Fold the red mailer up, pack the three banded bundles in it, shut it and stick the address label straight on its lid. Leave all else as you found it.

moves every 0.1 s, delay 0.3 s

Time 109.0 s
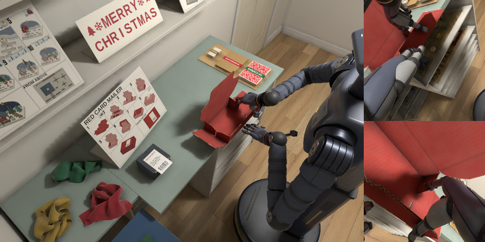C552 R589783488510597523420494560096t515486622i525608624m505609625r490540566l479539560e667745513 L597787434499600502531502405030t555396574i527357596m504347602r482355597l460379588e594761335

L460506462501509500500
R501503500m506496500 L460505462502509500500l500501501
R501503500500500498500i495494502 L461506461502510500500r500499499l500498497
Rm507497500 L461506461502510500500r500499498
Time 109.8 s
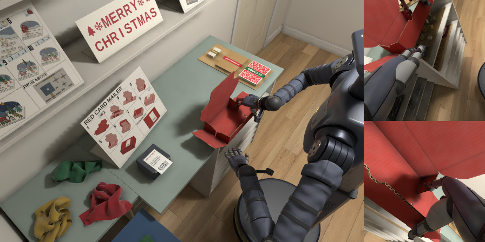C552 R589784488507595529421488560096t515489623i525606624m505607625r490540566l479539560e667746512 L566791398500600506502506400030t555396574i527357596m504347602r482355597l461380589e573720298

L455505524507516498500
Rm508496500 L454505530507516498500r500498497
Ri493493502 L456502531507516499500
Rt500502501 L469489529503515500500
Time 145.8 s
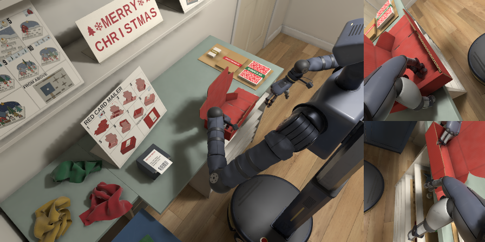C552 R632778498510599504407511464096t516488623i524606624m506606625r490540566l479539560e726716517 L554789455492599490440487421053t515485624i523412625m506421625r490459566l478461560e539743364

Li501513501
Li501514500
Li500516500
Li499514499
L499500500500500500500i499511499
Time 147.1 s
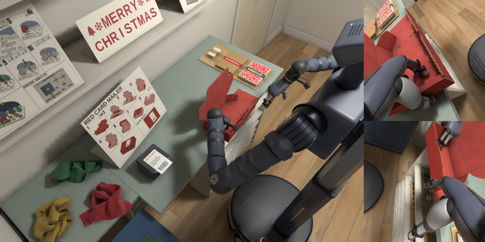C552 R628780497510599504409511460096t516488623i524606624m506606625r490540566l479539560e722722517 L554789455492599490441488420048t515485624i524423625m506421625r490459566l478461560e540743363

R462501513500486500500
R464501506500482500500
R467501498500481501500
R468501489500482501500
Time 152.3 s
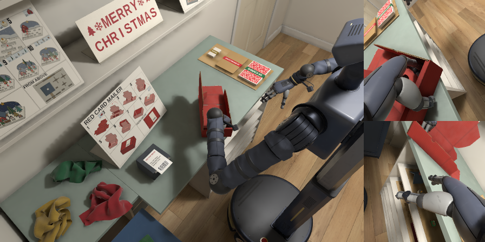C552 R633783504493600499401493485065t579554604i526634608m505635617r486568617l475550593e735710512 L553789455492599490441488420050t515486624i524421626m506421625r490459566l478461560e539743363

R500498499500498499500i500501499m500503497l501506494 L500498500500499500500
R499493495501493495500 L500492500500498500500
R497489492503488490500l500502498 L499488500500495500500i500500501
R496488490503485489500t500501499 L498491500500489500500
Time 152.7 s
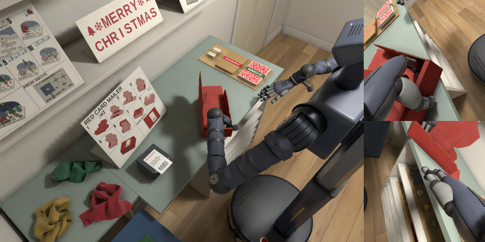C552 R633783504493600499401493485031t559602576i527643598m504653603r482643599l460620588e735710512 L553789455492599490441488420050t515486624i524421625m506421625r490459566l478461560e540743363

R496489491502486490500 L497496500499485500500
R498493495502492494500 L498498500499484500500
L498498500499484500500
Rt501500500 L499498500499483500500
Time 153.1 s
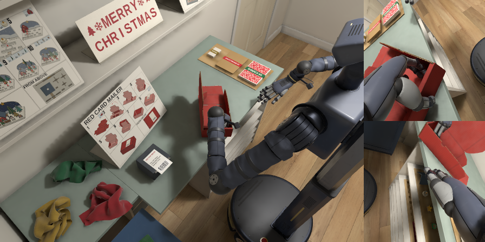C552 R633780502505600502405505469030t555603575i527643597m504653602r482644597l460623585e730715514 L553785455493599489448487415050t515486624i524420625m506421625r490459566l478461560e539742362

L498498500499483501500
L497499500499484501500
L497499500499484500500
Rt498501500 L498499500499484500500
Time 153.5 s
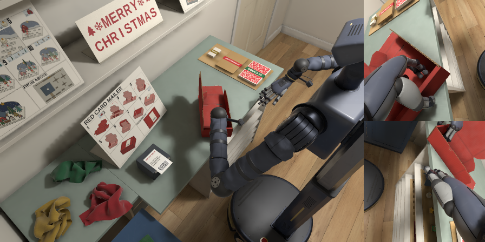C552 R633778500510599505408511463029t556604574i527643597m504653602r482644597l460623585e727718515 L552784455497599486471486405050t515486624i524420626m506421625r490459566l478461560e541743361

L498498500500486501500
L499498500500492501500
Rt501500500
hold
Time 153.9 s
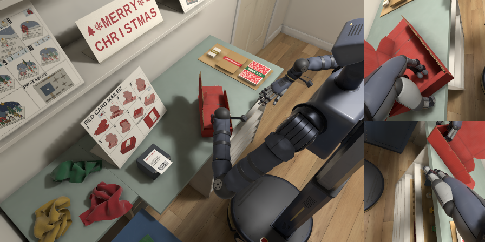C552 R632778500510599504408511463030t557603574i527643597m504653602r482644597l460623585e727718515 L551784455500599485495485401050t515486624i524420626m506421625r490459566l478461560e544746360

L500501500500500500500
Rt499500500
Rt510492505i500494507m500496504r500497504l500500501
Rt521467521i499481517m501484513r501469521l501488511
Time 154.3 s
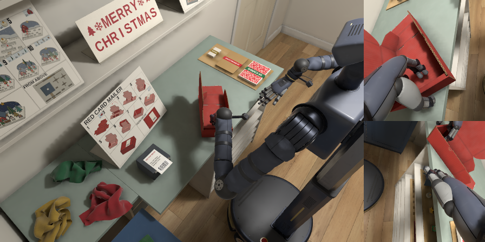C552 R632778500510599504408511463030t557603574i527643597m504653602r482644597l460623585e727718515 L551784455500599485502485401050t515486624i524420626m506421625r490459566l478461560e545746360

Rt512437540i498472523m501470520r505419515l508451519
Rt479413546i498472519m502464519r507402476l516422496
Rt444417532m501469511r506428452l516431467
Rt445441513i499488506m501481504r503472456l518466457
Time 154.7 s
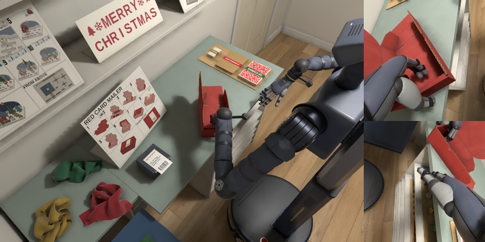C552 R633778500510599504408511463036t572587585i526632608m505644611r483628611l461617592e727718515 L551784455500599485502485401050t515486624i524420626m506421625r490459566l478461560e545746360

Rt468468499r501496482l508494474
Rt489486497r501500496l501500493
Rt494495498r500501495l501500497 Lt500495500i500505500m500504501
Rr500501496l500500498 L499499499499500500500
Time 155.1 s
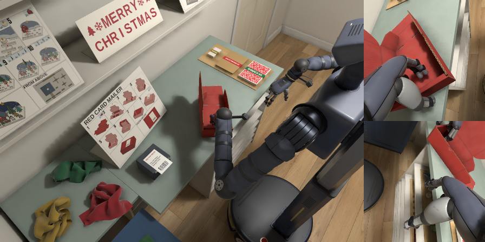C552 R633778500510599504408511463096t524496626i524608623m506608625r490539572l479539565e727718515 L551784455500599485502485401050t515486624i524420626m506421625r490459566l478461560e545746360

Rl500500498 L499499498i500505500m500505500
L499500498499500500500t500496500i500506500m500506500
L499500497499500500500t500496500i500506500m500506500
L498500497498500500500t500496500i500506500m500505500
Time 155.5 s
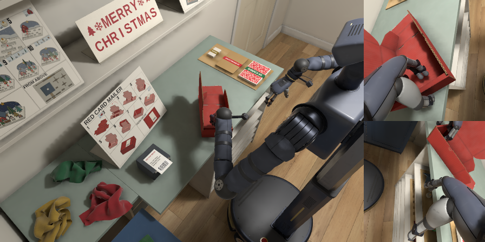C552 R633778500510599504408511463096t515487623i524606624m507607625r490540566l479539560e727718515 L551783454500599484502484401042t515482625i524424626m506424626r490459566l478461560e545746360

L498500498t500495500i500506500m500506500
L499500498t500495500i500506500m500506500
L499500498499500500500t500495500i500506500m500506500
L498500498t500495500i500506500m500506500
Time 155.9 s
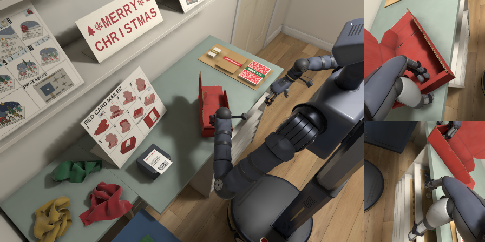C552 R632778500510599504408511463096t515488623i524606624m507607625r490540566l479539560e727718515 L550784453500598482502482402032t515478625i524431626m506430626r490459566l478461560e544746360

L498500498499500500500t500495500i500506500m500506500
L498500498499500500500t500495500i500507500m500506500
L499500498499500500500t500495500i500507500m500506500
Lt500495500i500507500m500506500
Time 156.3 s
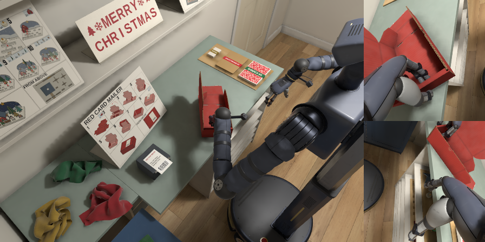C552 R632778500510599504408511463096t515488623i524606624m507607625r490540566l479539560e727718515 L549784452500598481502481402019t515472625i524438626m506438626r490459566l478461560e544745360

Lt500494499i500502499m500506499
R500500500 Lt500496499i499504499m500502499
Lt501485495i498508496m500506496r500500499l501499498
Lt503476491i497513495m499510494r500500497l501500497
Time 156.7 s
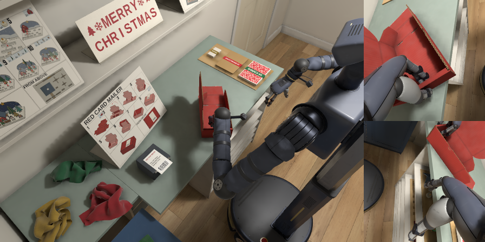C552 R632778500510599504408511463096t515488623i524606624m507607625r490540566l479539560e727718515 L549784452500598480502480402008t515468625i524445627m506444626r490459566l478461560e544745360

Lt503471487i497515493m499513492
Lm499512494r500500497l501500497
L500498500500501500500t503472488i496515494m499513494r500500497
L500495500499503500500m498512494l501500497
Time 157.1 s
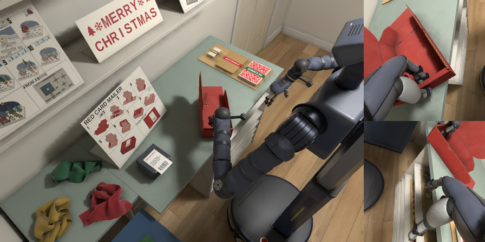C552 R632778500510599504408511463096t515488623i524606624m507607625r490540566l479539560e727718515 L549784452500598480502480402005t515466624i524446626m506446625r490459564l479461558e544745359

L501494500499506500500r500500497l500500498
L501496500500509500500
L501499500500511499500i497516493r500499497l500500498
L500500500500511500500
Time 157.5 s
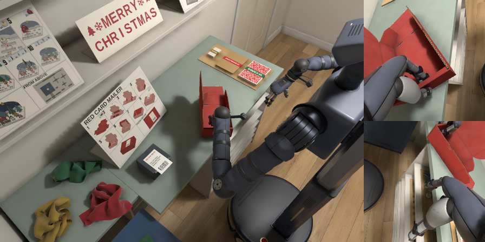C552 R632778500510599504408511463096t515488623i524606624m507607625r490540566l479539560e727718515 L549782452500598479499479402004t515466624i523446626m507446625r490460561l480461555e543745360

L500499500500511500500
L501499500500511500500r499499498l500499499
L501500500500511500500
L501500500500512500500
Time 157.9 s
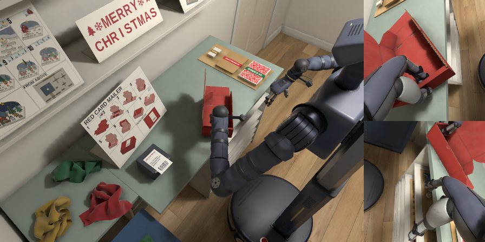C552 R632778500510599504408511463096t515488623i524606624m507607625r490540566l479539560e727718515 L549782452497598480484480403004t516466624i524446626m506447625r490459558l479461553e541743360

L501500500499512500500
L500500501499511500500r500498499l500499499
L500499501500511500500
L501499500500511500500
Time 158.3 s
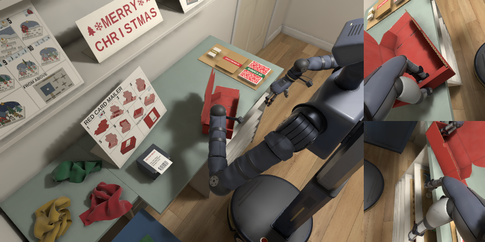C552 R632778500510599504408511463096t515488623i524606624m507607625r490540566l479539560e727718515 L549782452493598481468480408004t516466624i525446626m506447625r490458556l479460552e539741361

L501500499500511500500
L501500500500511500500
L501500500500511500500
L501499500500511500500
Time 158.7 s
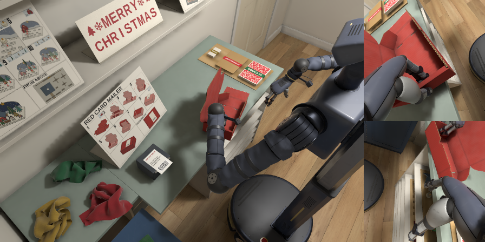C552 R632778500510599504408511463096t515488623i524606624m507607625r490540566l479539560e727718515 L549782452490598482453479414004t516466624i525446626m506447625r490457556l478459551e537740363

L501500500500511500500
L501501500500509500500
L500502500500505500500
L500503500499500500500
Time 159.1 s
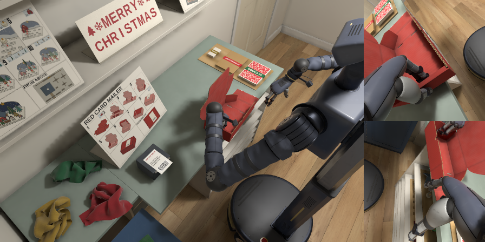C552 R632778500510599504408511463096t515488623i524606624m507607625r490540566l479539560e727718515 L550781452487598484440479423004t516466624i525446626m506447625r490457556l478459551e536739365

L500504500499497500500
L500503500
hold
hold
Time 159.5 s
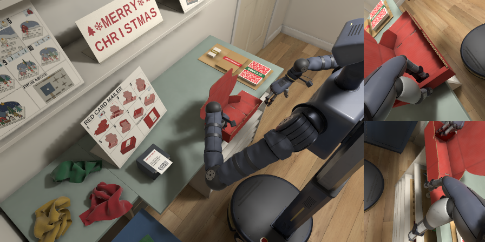C552 R632778500510599504408511463096t515488623i524606624m507607625r490540566l479539560e727718515 L550783452487598484436479426004t516466624i525446626m506447625r490457556l478459551e536739366

L500504499501499500500
L499508499502499499500t502473489i496514494m499509495l500499500
L499509498503499498500t502475490
L498513498t502476491i496512495m499508497
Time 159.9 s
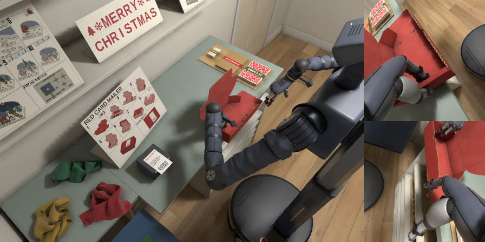C552 R632778500510599504408511463096t515488623i524606624m507607625r490540566l479539560e727718515 L550783452487598484437479425004t515466624i525447626m506447625r490457556l478459551e536739366

L498516498502500498500t502477491m500507497
L497519497m500508496
L497516497500500499500t503477492i498510496
hold
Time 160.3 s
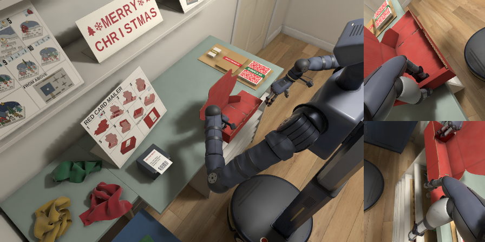C552 R633778500510599505408511463096t515488623i524606624m507607625r490540566l479539560e727718515 L550785452489599488437484424004t515467624i523448625m506448624r490456556l478458551e537740363

L497513497499499499500
hold
hold
L498510497t501482494i499507497m499504498
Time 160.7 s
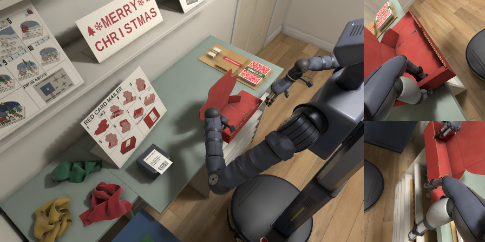C552 R633778500510599505408511463096t515488623i524606624m507607625r490540566l479539560e727718515 L550786452490599491437486423004t515468625i523449625m507449623r490456555l478458551e538740362

L498507498t500494498i500502499m500502499
L498504498498500500500t500501500i500499500m500499500r500501500
L499502499498500500500t500502500i500498500m500498500r500500499
L500500499t500503500i500497500m500497500r500500499
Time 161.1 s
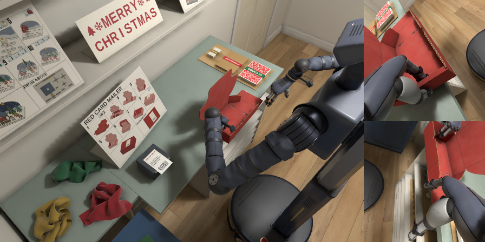C552 R633778500510599504408511463096t515488623i524606624m507607625r490540566l479539560e727718515 L550786452490599491438486423004t515468625i523449625m506449623r490456555l478458551e538740362

L502499500t500504500i500496500m500496500r500499500
L503498501t500510499i501483500m500486501r500502504l501502503
L504499502t500516499i500477500m500478502r500503508l501503505
L505499502t500513500i500478500m500479502r500501506l500501503
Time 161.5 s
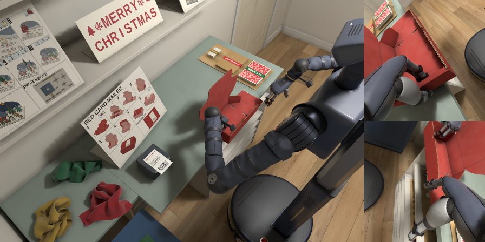C552 R632778500510599504408511463096t515488623i524606624m507607625r490540566l479539560e727718515 L550786452490599489438485423010t515471625i523446625m507446623r490456554l478458551e537740363

L505500502t500507500m500486501r500501503l501501505
L504500502t500501500r500500502
L504500502i500499500l501501504
L504500502r500500502
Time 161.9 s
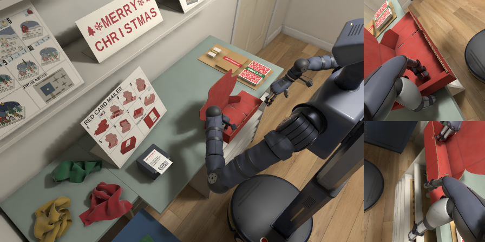C552 R632778501510599504408511463096t515488623i524606624m507607625r490540566l479539560e727718515 L552786453490599489438485423047t515486624i524423625m507424625r490459561l478460555e538741363

L503501502r500500502
L502504501r500500502l500500501
L501508500r500500502
L501510500
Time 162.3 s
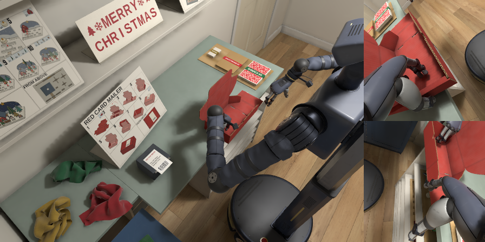C552 R632778500510599504408511463096t515488623i524606624m507607625r490540566l479539560e727718515 L553786454490599489438485423050t515486624i523421625m507421625r490459563l479461559e538741364

L501509500r500501501
L501509500r500501501
L500512500
Li500498501
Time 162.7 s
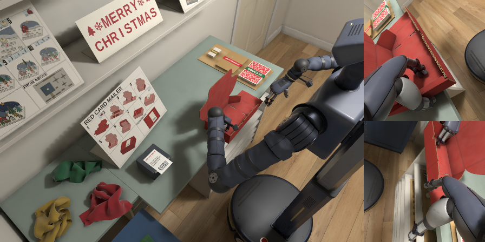C552 R632778500510599504408511463096t515488623i524606624m507607625r490540566l479539560e727718515 L554789454490599489438485423050t515486624i524421625m507421625r490459565l479461560e539742364

L499511498498500501500t501497500m499498501
Lt501496501i500496502
Lt501495501i500495502m499497502
R497501498 Lm500497501
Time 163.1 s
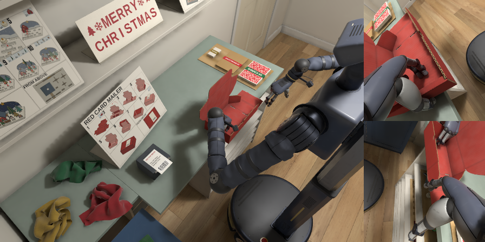C552 R633778500510599505408511463096t515488623i524606624m507607625r490540566l479539560e727718515 L554789455491599490437487423050t514488624i524424624m507423624r490460566l479461560e539743364

R489507486499500500500 Lt501494500i500494501m500497501
R480513476499499500500 Li500494501
R473513486 Li500493501m500497501
R468509504500498500500 Lt501495500
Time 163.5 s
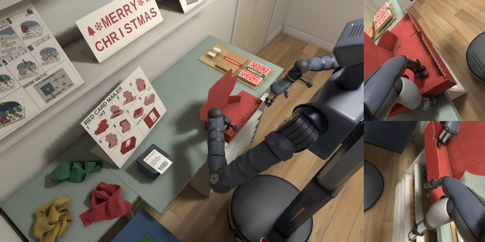C552 R632778499510599505408511463096t515488623i524606624m507607625r490540566l479539560e727718515 L554789454491599491437487423050t515487625i524423625m506421625r490460566l479461560e539742364

R464506516500493500500 Lt501495500i500492501
R462503519500487500500
R462501514499484500500 Lm501497500
R464501506500482500500m499501500 Lt501494499i501491500
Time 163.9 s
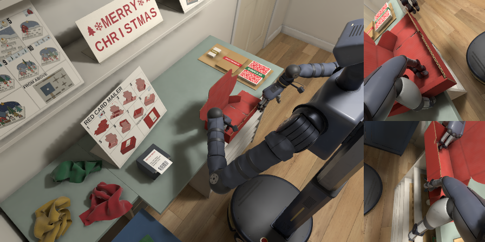C552 R620783495510599504409510460096t515488623i524606624m507606625r490540566l479539560e717732513 L554789454491599491437487423049t515487625i524423626m506421625r490460566l479461560e539742364

R465502497500481500500
R467502490500482500500 Li501490500
R474501485500485500500m499501499 L500512499i500490501
R481501482500489500500
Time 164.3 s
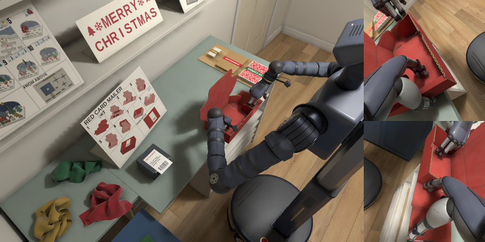C552 R605784499508599506422510438096t515488623i524606624m507606626r490540566l479539560e698739517 L554789454491599491437487423049t515486624i524423625m507420625r490460566l479461560e539742364

R486501481500492500500i500503499 Lm500498501
R490501482500494500500 Li500489501
R495501490i501503499m501500500 Lt500494500
R499500501 Lm500498502
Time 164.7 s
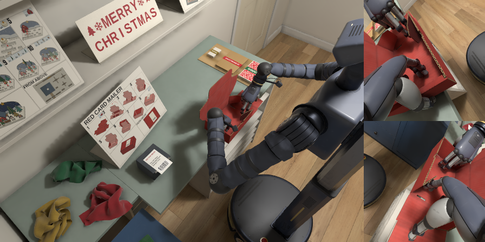C552 R595784492507599508436510424096t515488623i523604625m506607625r490540566l479539560e683742517 L554789454491599491437487423050t515486624i524422625m507420625r490460566l479461560e539742364

R508499518499504500500 Li500488501
R517498534499507500500 Lm499499502
R522497542i500499500
R520496542500502500500 Lt500495500
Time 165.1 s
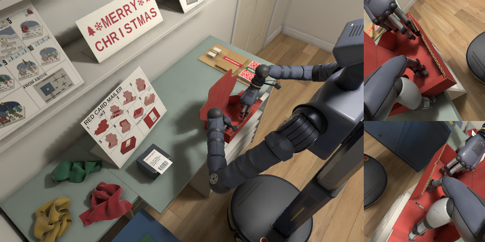C552 R593784489507599508439511422096t515488623i524607624m506607625r490540566l479539560e679743516 L554789454491599491437488423049t515486624i524422625m507420625r490460566l479461560e539742364

R510496541 Li500487501
R499498538
R484502533
R473505525 Li500486500m500499501
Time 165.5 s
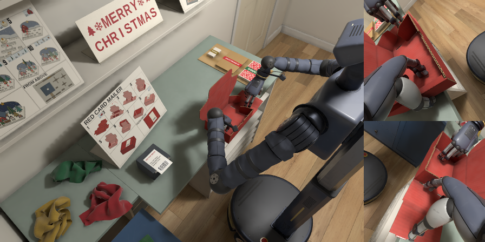C552 R602782506507599507434510426096t515488623i524606624m507607625r490540566l479539560e689738520 L554789454491599491437488423049t515486625i523422625m506420625r490460566l479461560e539742364

R472505508
R477504492 Li501485500
R481503483
R482502480 Lm500500501
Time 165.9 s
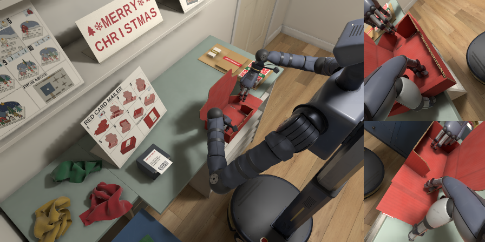C552 R595783518507599507434510426096t515488623i524606624m507607625r490540566l479539560e683736522 L554789454492599491437488423049t515486625i523422626m506420626r490460566l479461560e539742364

R482502479 Li501485500
R485501484
R503498502498502502500 Lt500495499i501484499
R522495521497504503500
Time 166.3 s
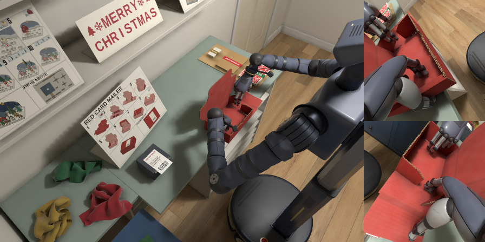C552 R587783510507599508434510426096t515488623i524606624m507607625r490540566l479539560e675739521 L554789454491599491437488423049t515485625i523422626m506420626r490460566l479461560e539742364

R534494528496507503500
R536496522496509503500 Lm500501501
R535499508497512503500
R535502495498515502500
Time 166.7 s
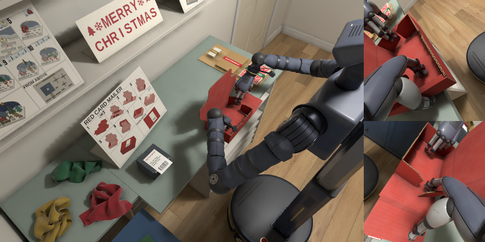C552 R591782512504600505431507428096t515488623i524606624m507607625r490540566l479539560e678739520 L554789454491599491437488423050t515485624i524420625m506420625r490460566l479461560e539742364

R537503487499517502500 Li501486501
R538504485499517502500
R538504484499517502500 Li500487501m500501501
R537504484498518502500
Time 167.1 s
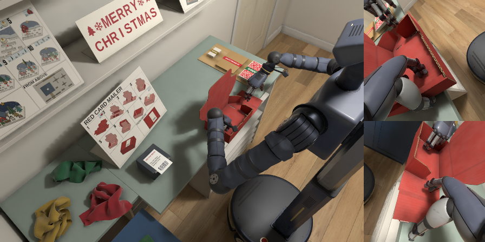C552 R607781513500600501418501443096t515488623i524606624m507607625r490540566l479539560e699736519 L554789454491599491437488423051t515486624i524419625m506420625r490460566l479461560e539742364

R537504484498518502500
R537504484499518502500 Li501487500
R537504484499518502500
R534503485499516502500e526451498 Lt499495500i501488500
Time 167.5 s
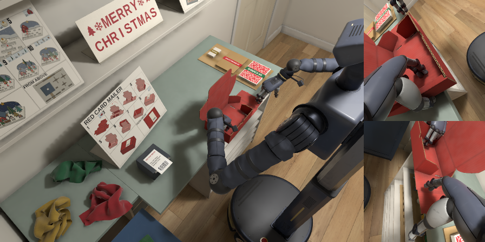C552 R623782506497600499406497467096t515488623i524606624m507607625r490540566l479539560e722727513 L554789454492599491437488423051t515486624i524420625m506420626r490460566l479461560e539742364

R520502490498510501500e513467502
R506501496e503488502
hold
R499502501500500500500 Lm499501500
